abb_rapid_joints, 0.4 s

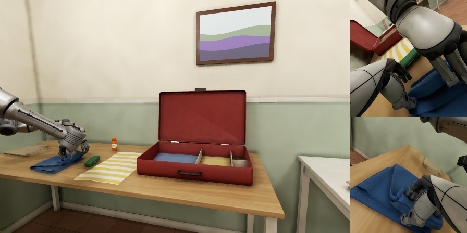R joints 33 44 -47 107 77 -64 -40, 543 -145 51, 0 0 -100, 0 100 0, 50, tips 13 18 134, 25 84 135, 6 84 135, -12 84 131. L joints 56 1 -46 55 67 -64 -45, 662 -146 50, 0 0 -100, 0 100 0, 50, tips 13 -17 134, 25 -84 135, 6 -84 135, -12 -84 132. Torso joints 814. Base. Camera -449 -1246 509, 95 29 -14, 28 -96 -2
T_ROB_R: MoveAbsJ [32.8,44.4,-46.8,106.6,76.8,-64.2,-40.4], vmax, fine, tool0;
T_ROB_R: g_MoveTo 49.9;
T_ROB_R: Set_thumb [13.2,17.8,134.0];
T_ROB_R: Set_index [25.2,84.1,135.1];
T_ROB_R: Set_middle [6.3,83.7,135.2];
T_ROB_R: Set_ring [-11.6,84.1,131.0];
T_ROB_L: MoveAbsJ [56.2,1.1,-46.3,55.0,67.0,-63.8,-45.3], vmax, fine, tool0;
T_ROB_L: g_MoveTo 50.2;
T_ROB_L: Set_thumb [13.1,-17.4,134.3];
T_ROB_L: Set_index [24.8,-83.9,135.3];
T_ROB_L: Set_middle [6.3,-83.8,135.4];
T_ROB_L: Set_ring [-11.6,-83.8,131.5];
Set_torso [813.9];
Set_base [0.0,0.0,0.0];

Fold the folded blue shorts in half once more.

T_ROB_R: MoveAbsJ [32.8,44.6,-46.6,106.8,77.1,-64.3,-40.4], vmax, fine, tool0;
T_ROB_R: g_MoveTo 50.0;
T_ROB_R: Set_thumb [13.4,17.3,134.2];
T_ROB_R: Set_index [25.3,84.9,134.9];
T_ROB_R: Set_middle [6.4,83.4,135.0];
T_ROB_R: Set_ring [-11.5,84.2,131.0];
T_ROB_L: MoveAbsJ [56.4,1.1,-46.2,55.2,67.0,-64.0,-44.9], vmax, fine, tool0;
T_ROB_L: Set_thumb [12.9,-17.2,133.9];
T_ROB_L: Set_index [24.5,-84.5,135.8];
T_ROB_L: Set_middle [6.3,-84.0,135.5];
T_ROB_L: Set_ring [-11.6,-83.9,131.5];
Set_base [-0.1,0.0,0.0];
